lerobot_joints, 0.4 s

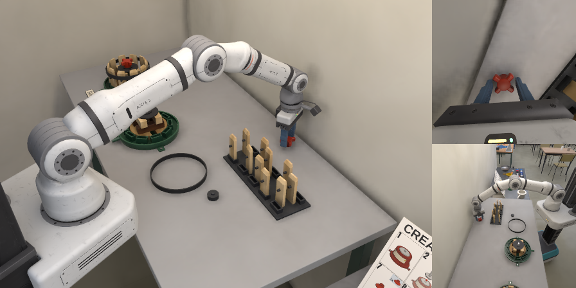R joints 15 70 53 0 57 -112, 753 -189 25, 0 1 -100, -99 -12 0, 50. Torso joints 548. Base. Camera -313 -759 896, 62 51 -60, 62 -78 -2
{"j1.pos": 15.3, "j2.pos": 69.9, "j3.pos": 53.3, "j4.pos": 0.3, "j5.pos": 56.9, "j6.pos": -112.3, "grip.pos": 45, "t1.pos": 548.2, "forward.pos": 0.0, "left.pos": 0.0, "turn_left.pos": 0.0}

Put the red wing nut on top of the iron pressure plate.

{"j1.pos": 15.3, "j2.pos": 70.1, "j3.pos": 53.3, "j4.pos": 0.3, "j5.pos": 56.9, "j6.pos": -112.3, "grip.pos": 24, "t1.pos": 548.3, "forward.pos": 0.2, "left.pos": 0.0, "turn_left.pos": 0.0}
